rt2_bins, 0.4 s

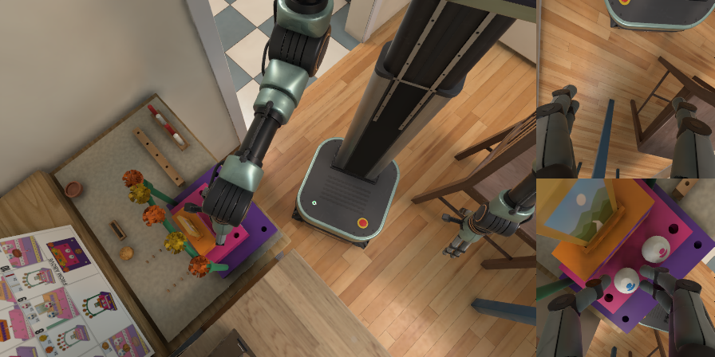R 433 -308 886, 9 -24 -97, -94 -35 0, 39, tips 0 -29 145, 12 27 147, -12 27 147. L 144 334 624, -4 12 -99, -100 1 4, 126, tips 0 75 145, 12 -74 147, -12 -74 147. Base. Camera 471 -112 1592, -25 -18 -95, -41 91 -7

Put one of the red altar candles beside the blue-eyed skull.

0 120 130 150 129 130 138 176 128 128 128 128 128 128 128 129 127 128 128 128 128 128 128 0 128 128 128 128 128 128 128 128 128 128 128 128
